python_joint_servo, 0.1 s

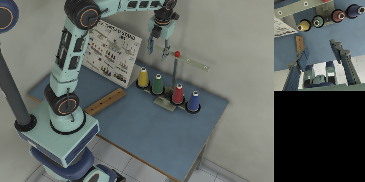R joints 23 18 2 92 4 72 -23, 478 -156 1138, 0 7 -100, 1 -100 -7, 60. Torso joints 396. Base. Camera -438 -670 2083, 54 37 -75, 56 -83 -1
arm.servo_j([0.399, 0.307, 0.031, 1.609, 0.061, 1.255, -0.397])
arm.gripper.move(0.060)
torso.move(0.396)
base.move(0.000, 0.000, 0.000)

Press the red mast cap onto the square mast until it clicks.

finish()
